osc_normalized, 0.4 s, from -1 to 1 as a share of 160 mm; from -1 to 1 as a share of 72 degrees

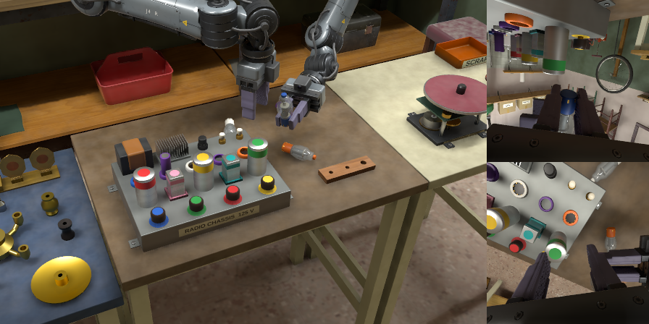R 231 2 206, 0 0 -100, -64 77 0, 54. L 239 79 151, 60 -78 -16, 80 60 6, 22. Base. Camera 1132 -442 880, -70 32 -64, 41 91 2

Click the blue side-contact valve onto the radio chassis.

[-0.005, 0.286, -0.016, -0.002, 0.000, -0.019, -0.14, 0.058, -0.039, 0.026, -0.115, -0.040, 0.005, 0.98, 0.000, 0.000, 0.000]
